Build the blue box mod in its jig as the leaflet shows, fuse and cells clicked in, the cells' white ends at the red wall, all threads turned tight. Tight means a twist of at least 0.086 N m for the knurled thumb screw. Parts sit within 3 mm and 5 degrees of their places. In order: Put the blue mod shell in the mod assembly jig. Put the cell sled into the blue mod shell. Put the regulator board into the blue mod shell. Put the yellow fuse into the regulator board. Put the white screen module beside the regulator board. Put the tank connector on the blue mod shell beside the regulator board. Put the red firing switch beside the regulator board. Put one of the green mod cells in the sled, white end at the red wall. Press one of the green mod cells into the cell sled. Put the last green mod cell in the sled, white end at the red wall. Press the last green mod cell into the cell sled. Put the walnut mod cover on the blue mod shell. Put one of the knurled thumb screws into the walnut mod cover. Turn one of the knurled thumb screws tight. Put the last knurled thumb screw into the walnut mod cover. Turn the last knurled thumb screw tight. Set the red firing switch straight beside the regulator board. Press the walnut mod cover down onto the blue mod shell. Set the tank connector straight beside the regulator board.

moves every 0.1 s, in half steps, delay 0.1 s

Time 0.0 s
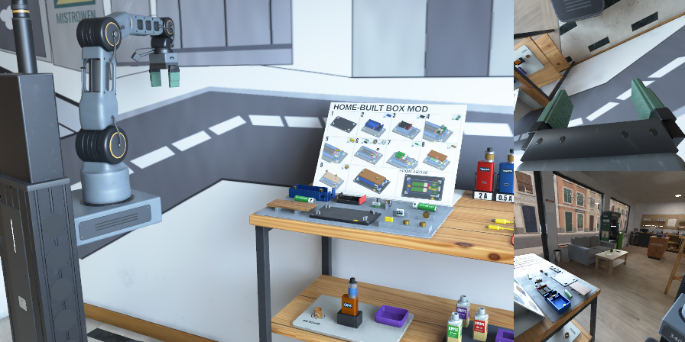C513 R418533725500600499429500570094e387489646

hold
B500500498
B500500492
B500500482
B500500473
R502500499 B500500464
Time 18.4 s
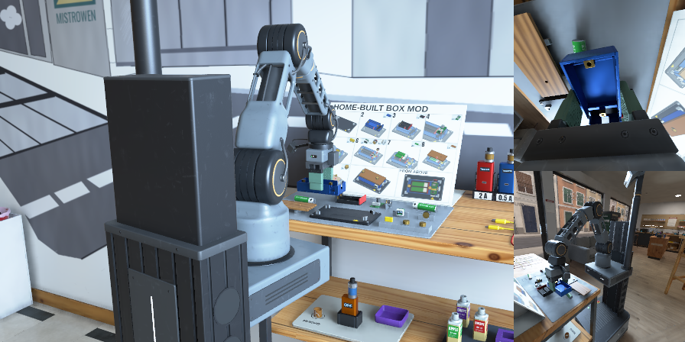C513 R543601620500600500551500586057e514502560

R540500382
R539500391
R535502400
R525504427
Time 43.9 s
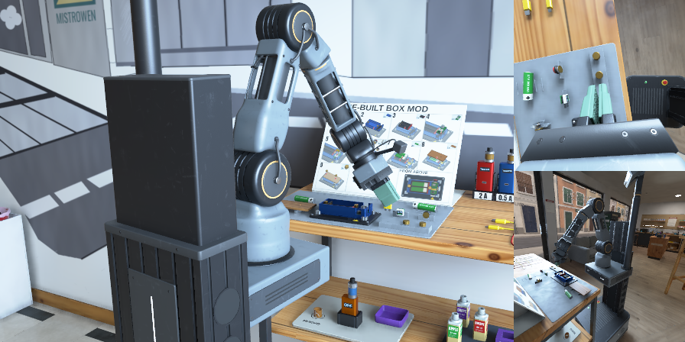C513 R578597565549582471449500414004e514493538

R442496564
R453512555
R469522536
R487526516
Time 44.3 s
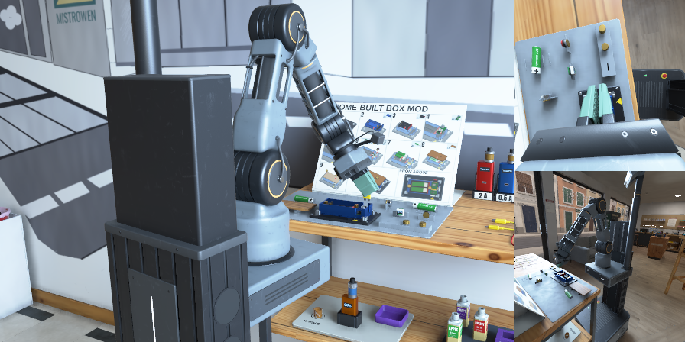C513 R567595577549582470449499414004e511493542

R495524506
R500518500
R502512499
R500508500
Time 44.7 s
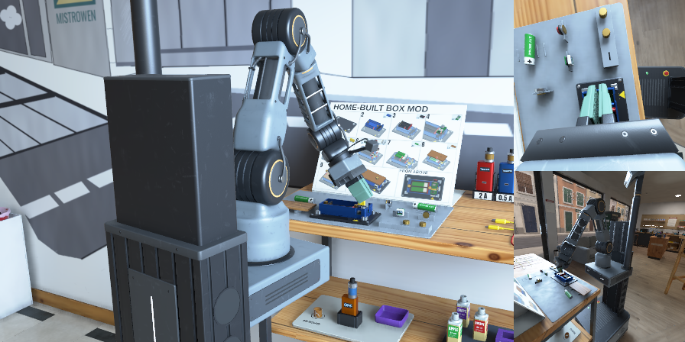C513 R565600580549582470449499414004e513495546

R500504500
hold
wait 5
R500502500500498500500
R500506500
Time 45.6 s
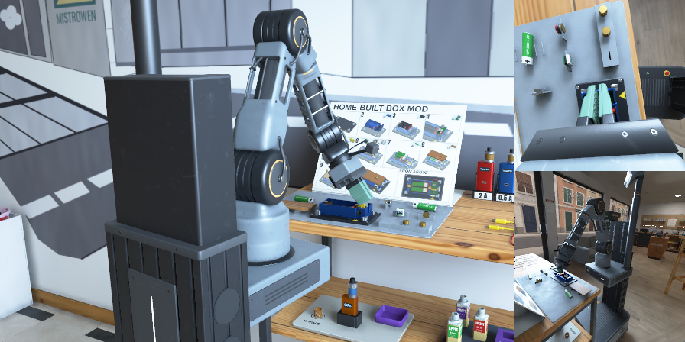C513 R565601579549582470449499414004e513495547

R500508500
R500508500
R500510500
R500512500
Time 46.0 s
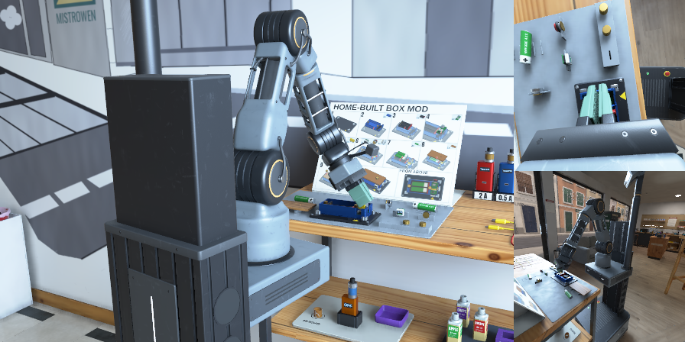C513 R565602579549582471450499414004e513496548

R500512500
R500516500
hold
R502514499
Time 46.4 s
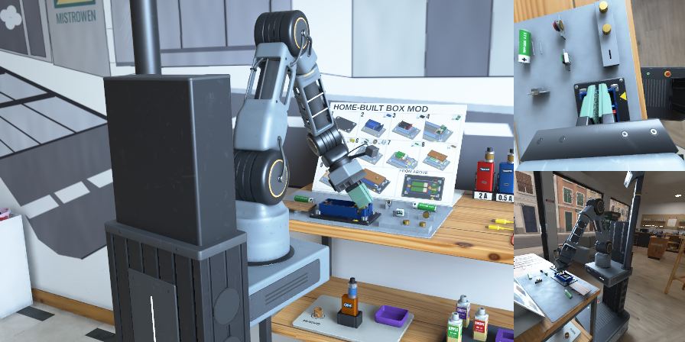C513 R565603579550582471450500414004e514496548

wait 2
R502514499
R502516499
hold
R502516499
hold
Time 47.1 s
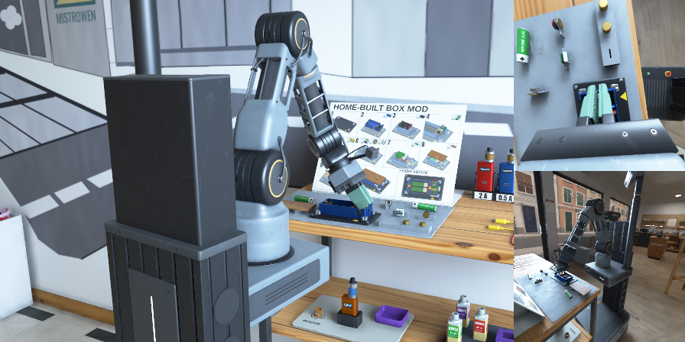C513 R565604579550582471450499414004e514496549

hold
R502510499
R502506499
R502502499
R502500499500500500510
R502500499500500500506
hold
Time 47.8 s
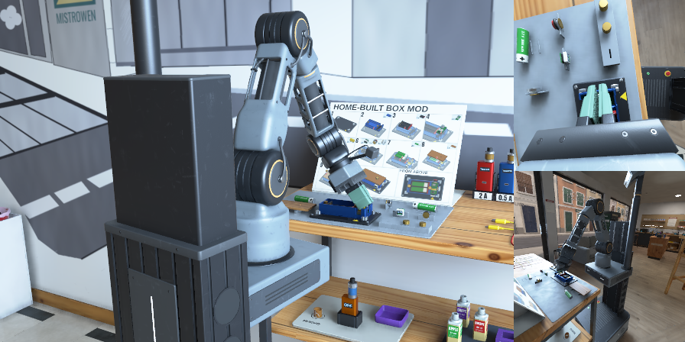C513 R565603579549582471450499414004e514496548

hold
hold
hold
hold
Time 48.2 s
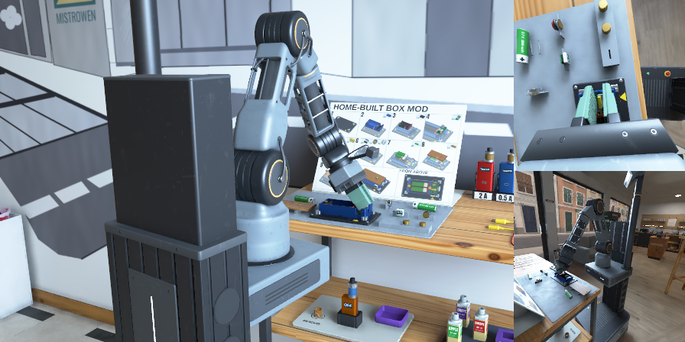C513 R565603579549582471450499414014e514496548

hold
hold
hold
R500494500
R500486500
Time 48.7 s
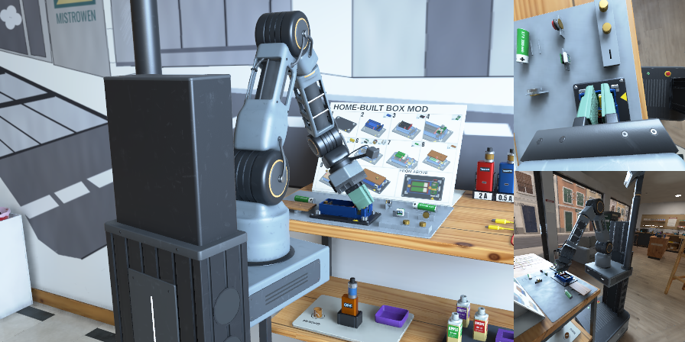C513 R566603579549582471450499414010e514496548

R500466500501506502500
R503452498503514505517
R512454496510532510500
R521466495514552517500
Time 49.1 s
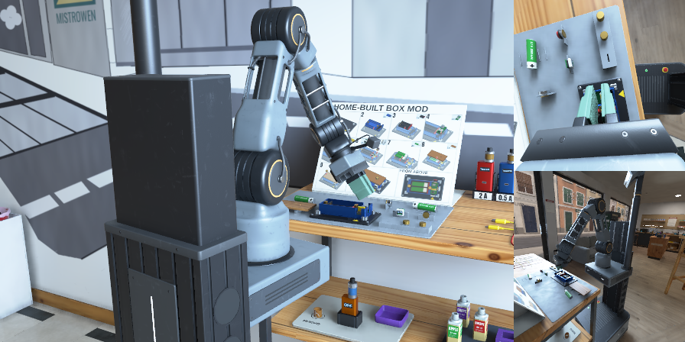C513 R566596579545584469443500418010e512494544

R528486495521568520500
R533498494526580521500
R534502496530584516500
R535502498532584512500
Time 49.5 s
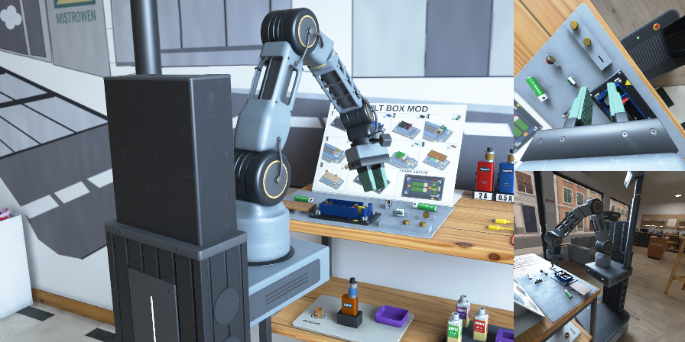C513 R572593578515594468409500458027e518495544

R536502499533582506500
R538502503534584500500
R538502503531580496500
R536506502527570493500
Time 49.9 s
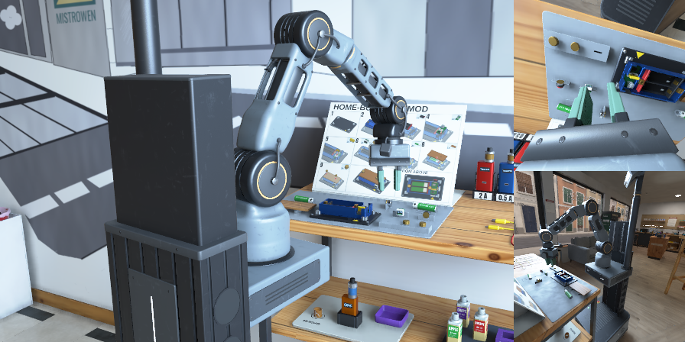C513 R580593578498599489402500519027e524497541

R527522501520552494500
R516538499511530495500
R507544500505514497500
R503540501
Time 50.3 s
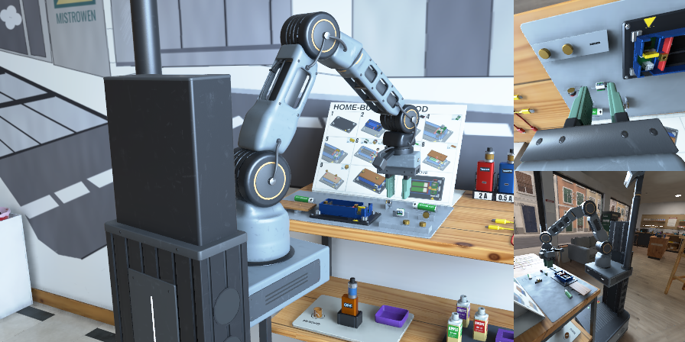C513 R585599578501600501414500551027e528498540

R500534500
R500524500
R500512500
R500504500
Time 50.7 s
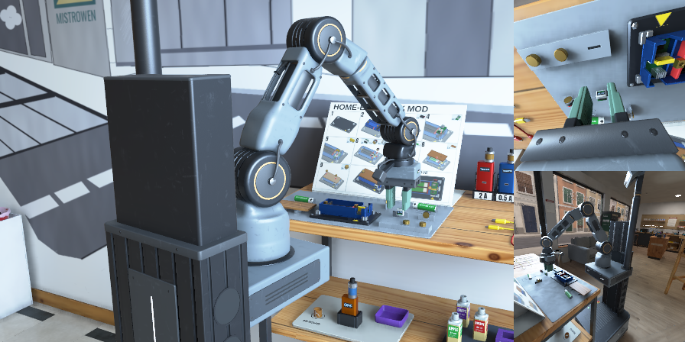C513 R585605578501600502414500551027e531500542

hold
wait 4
R498510501502500499500
R498520501
R500522500
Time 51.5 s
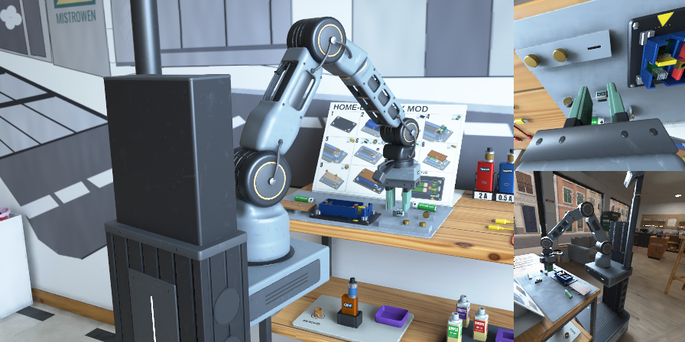C513 R585606579501600502414500551027e531500542

R500516500
R500508500
hold
hold
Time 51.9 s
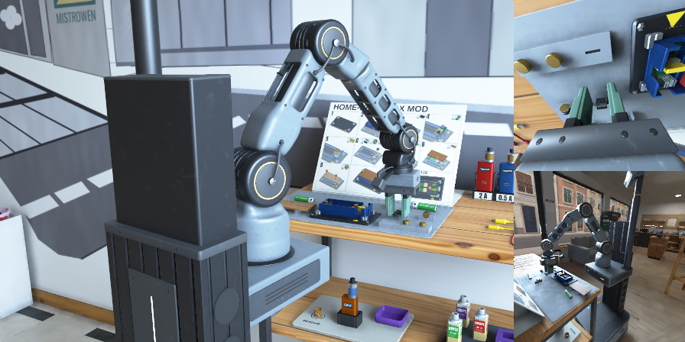C513 R585610579502600502414500551027e533502543

R499500498500500500485
hold
R500500500
hold
hold
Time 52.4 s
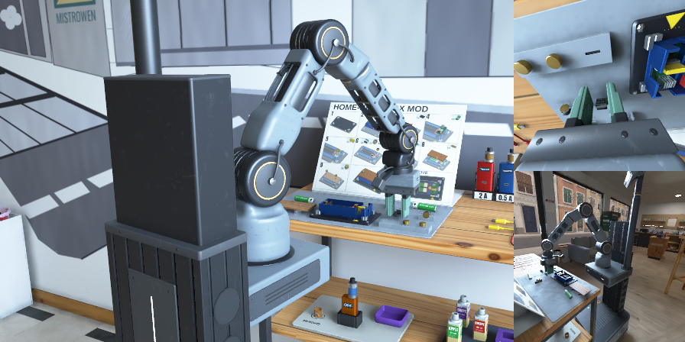C513 R585610578502600502414500551021e533501543

hold
hold
R500500500500500500493
R500500500500500500504
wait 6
R500494500
R500484500
R500466500
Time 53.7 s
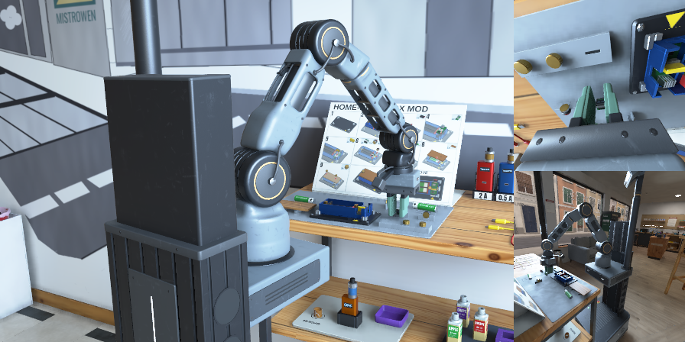C513 R585609579502600502414500551017e533501543

R494452499
R475452493498500501500
R451464485
R419482478498500501500
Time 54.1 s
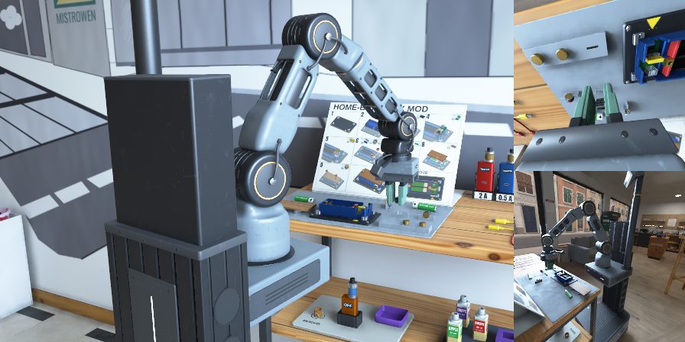C513 R583601578501600502414500551017e527498540

R396494472498500504500
R400500475
R419502478497500502500
R452506487
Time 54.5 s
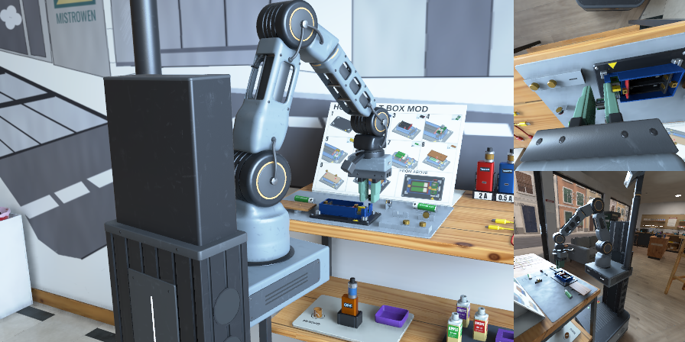C513 R564598573500600501414500551017e514492533

R479508495
R494510499
R497510499
R500508500
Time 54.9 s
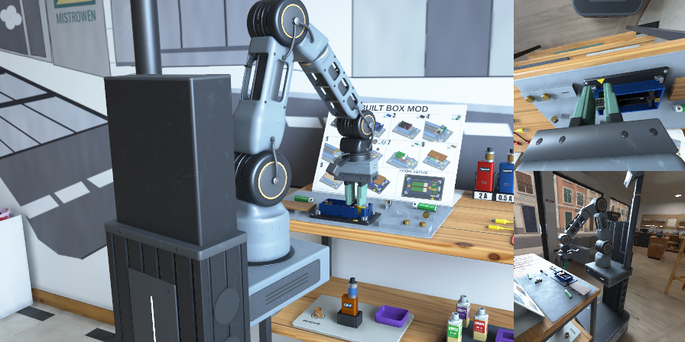C513 R557600571500600499414500551017e511491531

R501506502
hold
R500502500
hold
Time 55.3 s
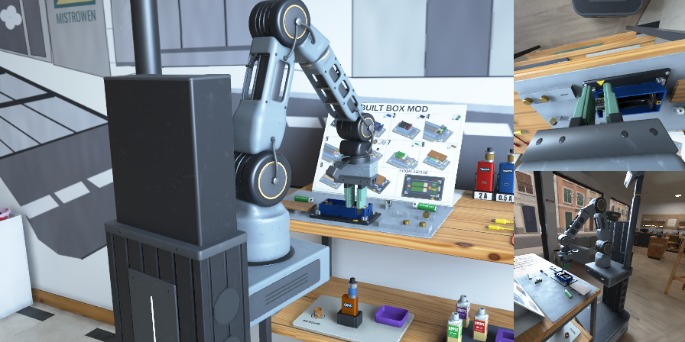C513 R557601571500600500414500551017e512491532

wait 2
R500502500
R500504500499500503500
R500506500
R502506499498500501500
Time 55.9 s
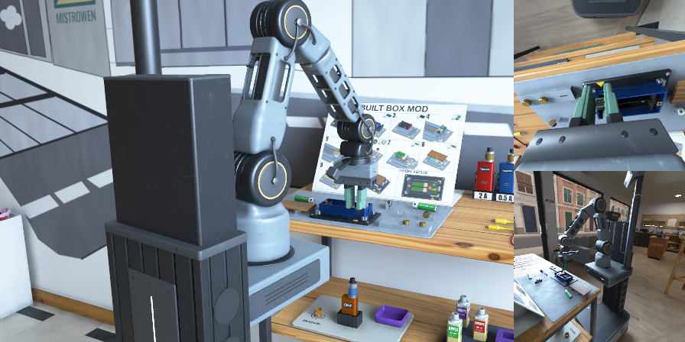C513 R557602571499600499414499551017e512491533

R500504500
R501502502
R502504503
hold
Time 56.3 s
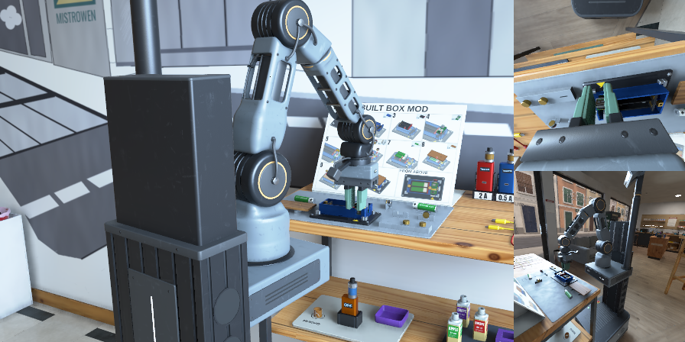C513 R557602571499600499414500551017e513491533

R499504503
hold
R498504504
R495504503
R497506502
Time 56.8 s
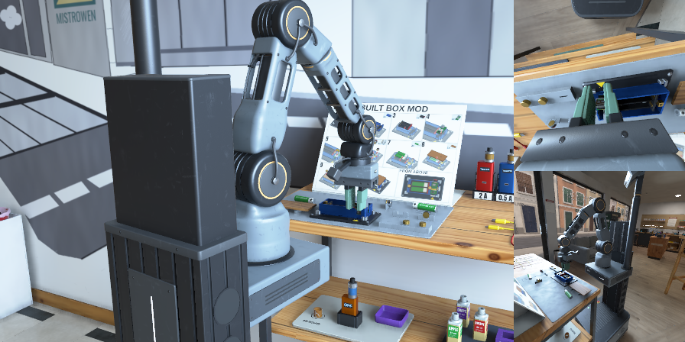C513 R557602571499600499414500551017e513491533

R500510500
R502510499
R502512499
R500512500
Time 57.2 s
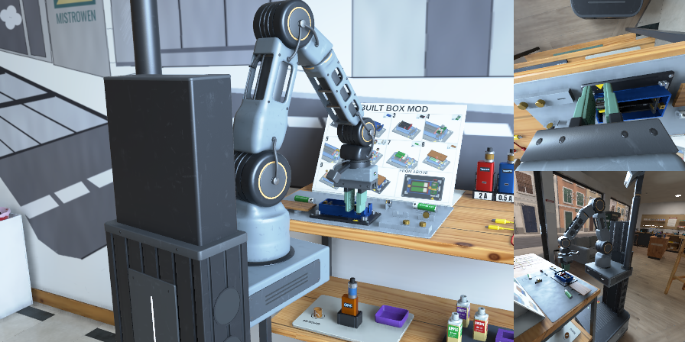C513 R557604571499600499414499551017e514492534

R500510500
R500510500500500500510
R500506500500500500507
hold
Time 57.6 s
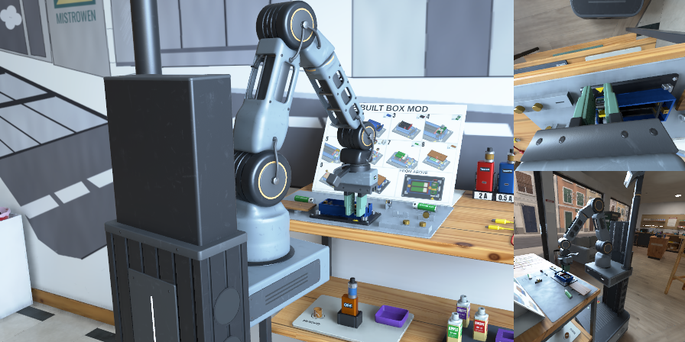C513 R557606571499600499414499551017e516492536

hold
hold
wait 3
R500494500
R500484500
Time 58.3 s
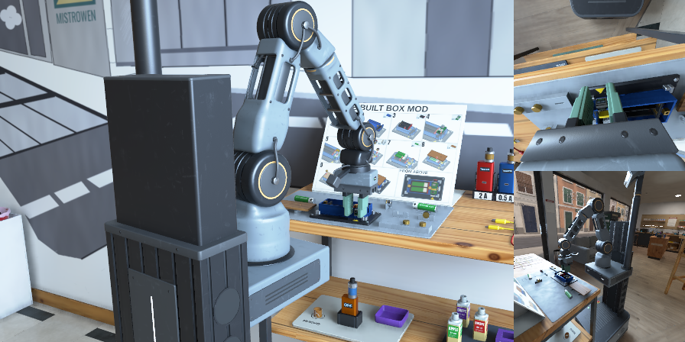C513 R557607571499600499414499551024e516493536

R502466499500498500500
R504454502500496500500
R514456513500482500500
R524470525500466500506
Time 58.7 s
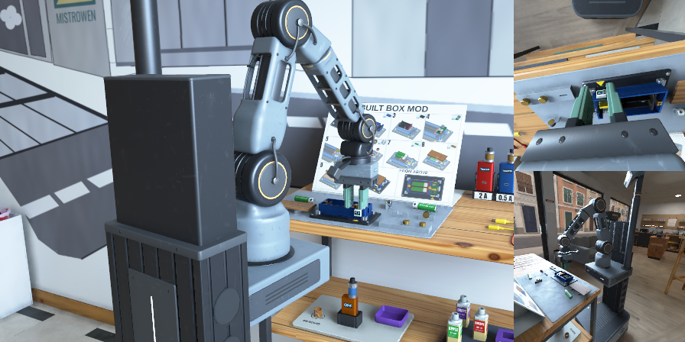C513 R557600571499600499413499550024e512491532

R543484541500442500500
R558494555500422500500
R565500562502412499500
R567502565502408499500
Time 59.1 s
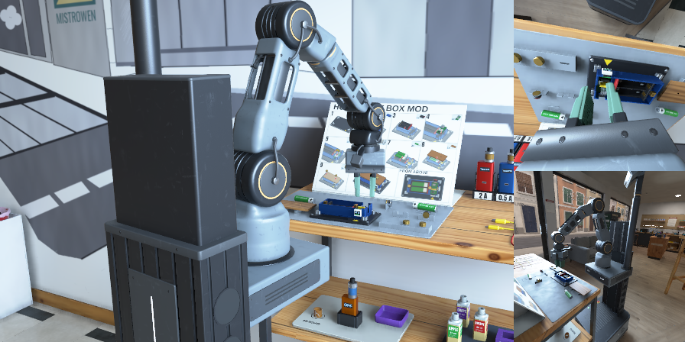C513 R566596580499600498401499512024e516493537

R567500565502406499500
R566500564500408500500
R564502560500412500500
R556504553502422499500
